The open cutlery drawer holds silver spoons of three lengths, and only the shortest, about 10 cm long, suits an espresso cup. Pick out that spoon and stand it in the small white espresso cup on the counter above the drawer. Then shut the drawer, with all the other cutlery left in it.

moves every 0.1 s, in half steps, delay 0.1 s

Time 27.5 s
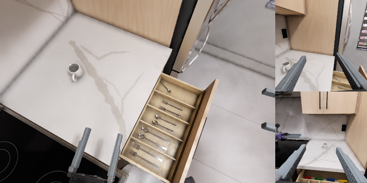C569 R569593274407507535536509593080e594586154 L473611264520507598597488481080e541585141

hold
R497510508
R493526519502498498500
R488548535507494495500
R482568548511490492500
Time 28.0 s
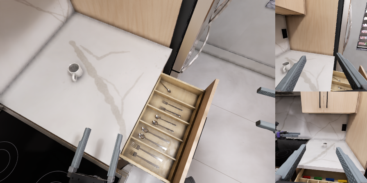C569 R568596277406507534535508594080e595586155 L473611264520507598597488481080e541585141

R480574551518486487500
R483570546523482483500
R486562538525480482500
R486554534525480480500
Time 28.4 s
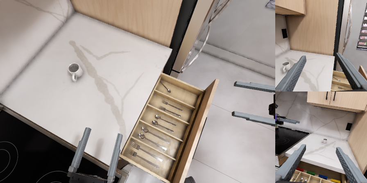C569 R563612287404512524523491597080e601583170 L473611264520507598597488481080e541585141

R487550530525482480500
R488546526525480480500
R490546527525480482500
R489546529525480482500
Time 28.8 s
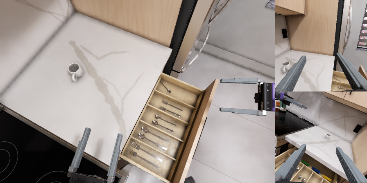C569 R561622294403522513506469595080e604584184 L473611264520507598597488481080e541585141

R489546529525480482500
R489544529525480480500
R490546527525480480500
R492546527525480482500
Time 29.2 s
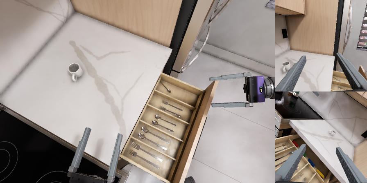C569 R558632300406534504486452587080e605586196 L473611264520507598597488481080e541585141

R491546529525480482500
R489546529525480482495
R489548529525480480500
R491548529525480480490
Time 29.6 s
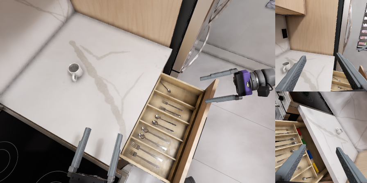C569 R556643306411546497467440572080e606590206 L473611264520507598597488481080e541585141

R491546531525482482500
R491546531525482482495
R491546529525480482500
R491546529525480482494
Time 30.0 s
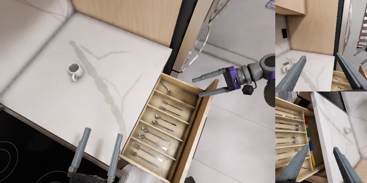C569 R554653313419558495448433554065e605593214 L473611264520507598597488481080e541585141

R491548529525480480500
R491548531525480480495
R491546531525480482500
R491546531527480482495
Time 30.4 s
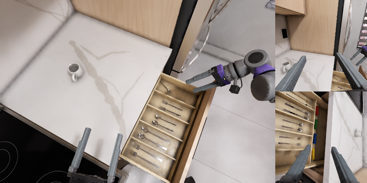C569 R552663319429570495432433531054e603597220 L473611264520507598597488481080e541585141

R491546529525480482500
R491546529525480482495
R491546531525480482500
R493546531527480480495
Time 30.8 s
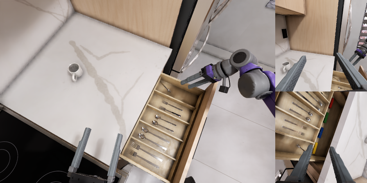C569 R550673326439579499421439507044e600601225 L473611264520507598597488481080e541585141

R491546531527480480500
R491546531525482482494
R491546531525480482500
R493546531525480482495
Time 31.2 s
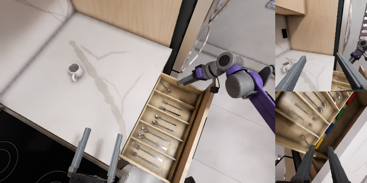C569 R548684332450586507414452484033e597604228 L473611264520507598597488481080e541585141

R491546529525480482500
R491546529527480482500
R491548529527480482500
R491550529525480480500
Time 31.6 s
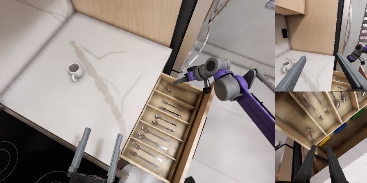C569 R546694339460590518413469462028e594607231 L473611264520507598597488481080e541585141

R491554533525480480500
R486562534525480482497
R484574536523482483497
R484584538521486485497
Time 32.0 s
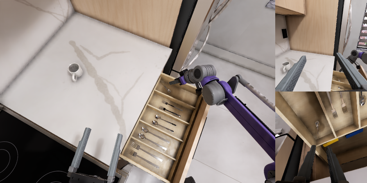C569 R543707346469590529417489445025e590612234 L473611264520507598597488481080e541585141

R485578530516490490500
R491562521507494495500
R494536509
R497514504
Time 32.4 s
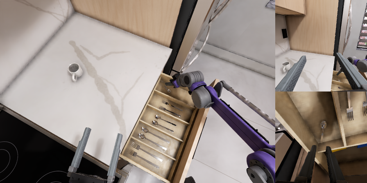C569 R541722352472589535421500439025e586621241 L473611264520507598597488481080e541585141

R500502500502500500500
hold
hold
R498506500
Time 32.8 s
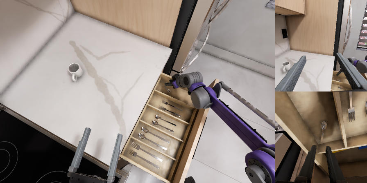C569 R541723352472589536421500439025e586622241 L473611264520507598597488481080e541585141

R498518500
R496534501
R493548505
R493554507
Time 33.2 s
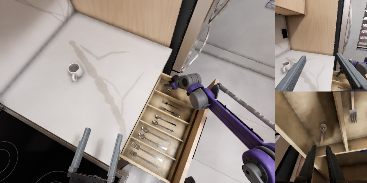C569 R540728352472589536421500439025e586625243 L473611264520507598597488481080e541585141

R493552507
R493542505
R495530503
R497520504
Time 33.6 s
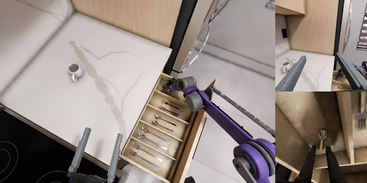C569 R538738354472589536421500439025e584632246 L473611264520507598597488481080e541585141

R499516504
R500510502
R500508500500500498494
hold
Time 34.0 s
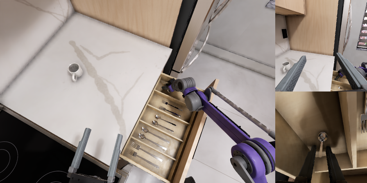C569 R538740354472589536421500439025e583634247 L473611263520507598597488481080e541585141

hold
R502508502498500500494
hold
R503508505500500498495
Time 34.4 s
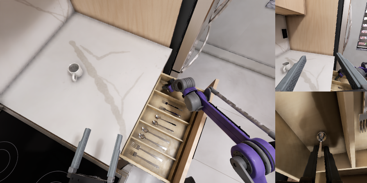C569 R538740354472589536421499439015e583634247 L473611263520507598597488481080e541585141

hold
R500508502500500500497
hold
R502508502500500498497
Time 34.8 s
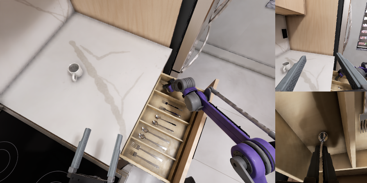C569 R538740354472589536421500439006e583634247 L473611263520507598597488481080e541585141

hold
hold
R502508502500500500504
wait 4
R502486498
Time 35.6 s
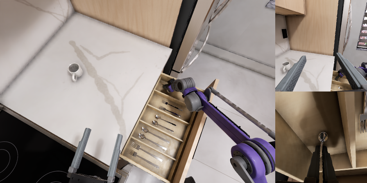C569 R538740354472589536421500439006e583634247 L473611263520507598597488481080e541585141

R503462492502500498500
R503434484510502500500
R502416476516502501500
R503410470524504500500
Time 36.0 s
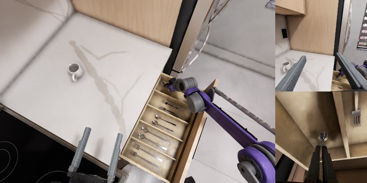C569 R538730352473587541420503440006e584627244 L473611264520507598597488481080e541585141

R501412468531504499500 L500500502
R497416467535504497500 L502502512
R497420467537504498500 L504506527498500500500
R495422467536504500500 L507512544492502497500
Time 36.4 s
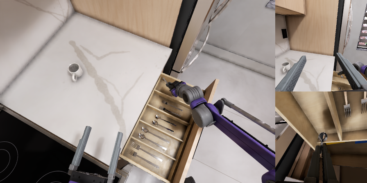C569 R538711345475576561419518444006e586610231 L473612265520507598597488481080e540584141

R495424467536506500500 L509516558485502494491
R493424467535506497500 L512520565477502492500
R489422466535504497500 L514522565469504489488
R485422467536504500500 L516524563467504489500
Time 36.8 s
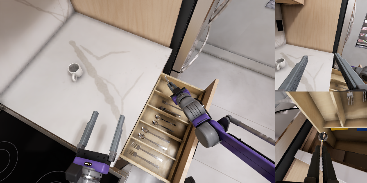C569 R537694337478557579417532454006e588599218 L475615278523519596596481481064e533583144

R481424469536504500500 L516526563467504489491
R477424468536504500500 L517528561465504488500
R472424469537506498500 L517528561465504488491
R466426470537506498500 L517530559465504488500
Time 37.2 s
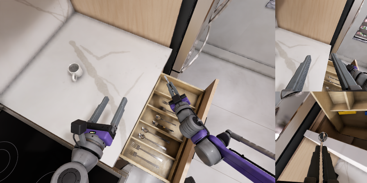C569 R533677330481534592416543466006e589594209 L478621292528540587593468484047e524583153

R460426473536504500500 L519532558466502486490
R453430476536504500500 L521532558468502487500
R447434479538506500500 L523534556467504489492
R436440482539506498500 L524536554467504489500
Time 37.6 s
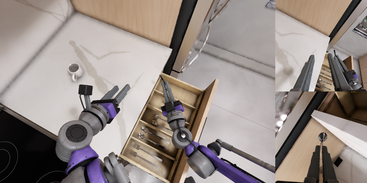C569 R524662324484509598415550482006e586593206 L483628305535557574589456492028e514586167

R425446486537504498500 L524538552469504489500
R416460493529504498500 L525540548475504490500
R415476501522502499500 L526538543481502493500
R430494509514502500500 L519532531490502496500
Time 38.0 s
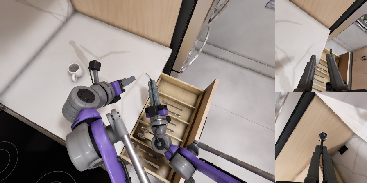C569 R507652321487486598416553497006e577598209 L488636316542568560585448500027e507594183

R452506511 L515522521496500499500
R477506506 L509512509
L504504503500500500500
hold
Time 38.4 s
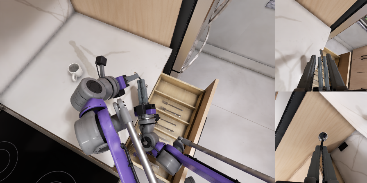C569 R498652323488481597415553500006e569604213 L491641320543570557585447501027e506597189

hold
L503504505
R500500500 L509510509
L514520516
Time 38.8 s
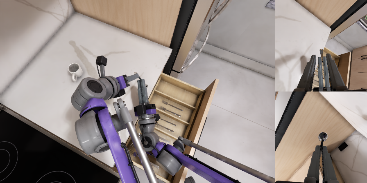C569 R498652323488481597415553500006e569604213 L491641320543570557585447501027e506598189

L517526521
L517524521
L514520516
L510516512
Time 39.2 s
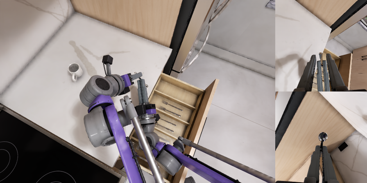C569 R498652323488481598415553500006e569604213 L495646325543570557585447501027e506599192

L507512509
L503506505
L502502502
L500500500500502498494
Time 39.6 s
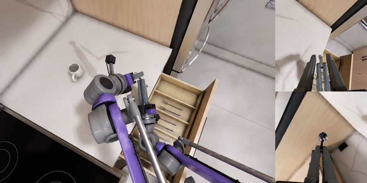C569 R498652323488481597415553500006e569604213 L496648326543570557585447501027e506600193

hold
L500500500500500500494
L500500500
L500500500500500500494
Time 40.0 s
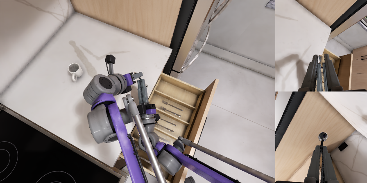C569 R498652323488481597415553500006e569604213 L496648326544570557585447501017e506600194

hold
L500500500500500500497
hold
hold
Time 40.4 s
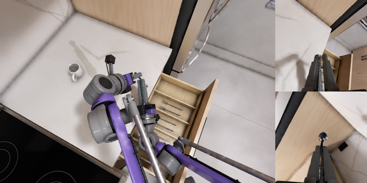C569 R498652323488481597415553500006e569604213 L496648326544570557585447500009e506600194

hold
R500500502500500500522 L500500500500500500497
hold
R500500500
hold
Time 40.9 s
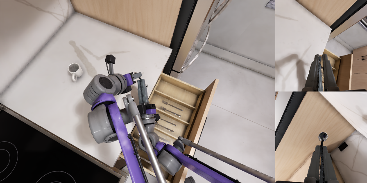C569 R498652323488481597415553500011e569604213 L496648326544570557585447500008e506600194

hold
hold
R504502490
R508504473
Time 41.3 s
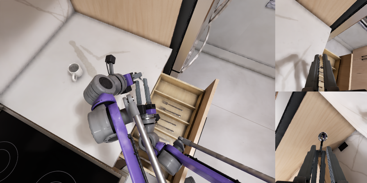C569 R498652323488481597415553500028e569604213 L496648326544570557585447500008e506600194

R524506453496498499500
R543512436490496500500
R562516429484494499500 L491498503502500500500
R573520433476492500500 L474496510
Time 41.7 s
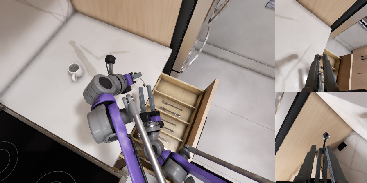C569 R503654313486485598416553497028e573599209 L496648326544570557585447500008e506600194

R580524442470492499500 L450492518505496505500
R583526448466490499500 L427490527512492512500
R586526453465490501500 L412488529520490517500
R588526457465490501500 L408488528523488520500
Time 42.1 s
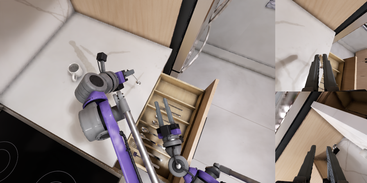C569 R520659300480506598417552480028e590588196 L486647330539569561587450500008e503603196

R587526461466490499495 L411492526525488522500
R586528467466490499500 L415494523525488522500
R579526472468490499494 L420492520523488522500
R569524476474492500494 L431494515521488520500
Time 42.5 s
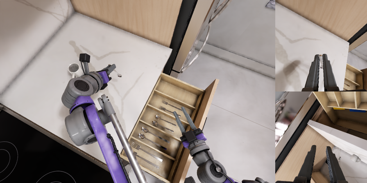C569 R540665292473530591419544461023e610583179 L466645335523561576593464500008e500604196

R560522481476494500500 L439496515520490517500
R557524485478494501495 L441498513516490515500
R557526485478492501500 L442498511516490515500
R559526487478492499500 L442498511518492515500
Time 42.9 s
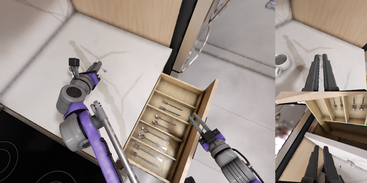C569 R554670288468546582422536449012e616584164 L452644338509552585597477504008e498604195

R561528487476492498496 L440498511518492515500
R569540487472492500500 L427500515521488520500
R577550488467490501497 L414502517525486522500
R578558492465488501500 L408506516523488520500
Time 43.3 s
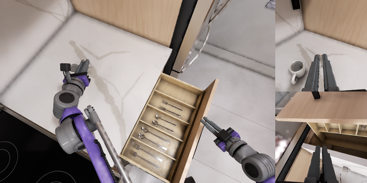C569 R568677285464561571425526439005e611584158 L438643341497540592599489508008e495606196

R573566497466488499500 L411512514518490517500
R564580506466490499500 L429516511511494510500
R551592512470492499500 L452514509505498505500
R525594520476494498500 L477508504
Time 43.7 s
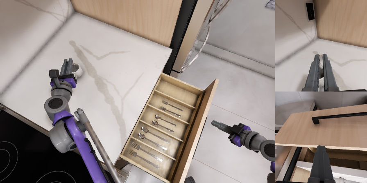C569 R583691284458576550431509428000e604583174 L420646344487527595599499514008e488614200

R502586523484496497500
R487562520490498498500 L500500500
R481538515
R487518508
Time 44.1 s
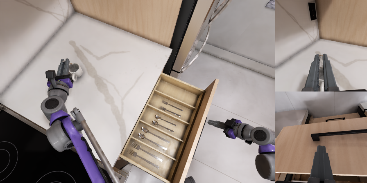C569 R586708289457581539433500425000e605587198 L417647344486526596599500514008e487616201

R495504503
hold
hold
L500510500
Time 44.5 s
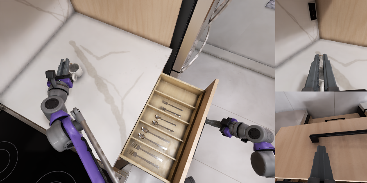C569 R584711290457582538433500425000e605588201 L417647344486526596599500514008e487616201

L500522500
L500536502
L500546502
L498548500
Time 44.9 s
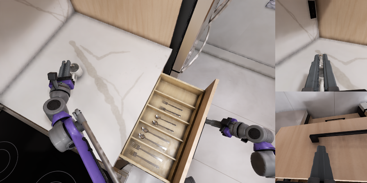C569 R584711290457582538433500425000e605588201 L417651344486526596599500514008e486617202

L498544500
L500534500
L500526500
L500520500
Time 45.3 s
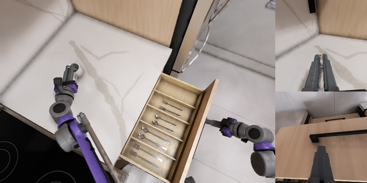C569 R584711290457582538433500425000e605588201 L417660344486526596599500514008e485619203

L500516500
hold
L500506502498500500500
hold
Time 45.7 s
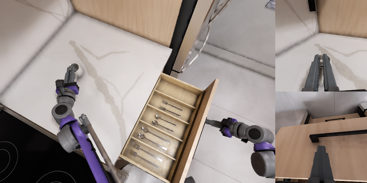C569 R584710290457582538433500425000e605588201 L417663344486525596599500514008e485620204

hold
L499506504498500500532
hold
hold
L500498500
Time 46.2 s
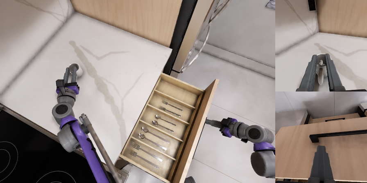C569 R584711290457582538433500425000e605588201 L417664344486526596599500515028e485620204

R500500498
hold
L500500500
hold
hold
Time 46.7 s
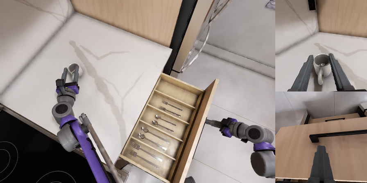C569 R584711290457582538433500425000e605588201 L417664344486526595599500515040e485620204

R487500506 L502490488
R474500512 L504478474
R465500517502498500500 L505464458
R456500521504498503500 L506454446500500500510
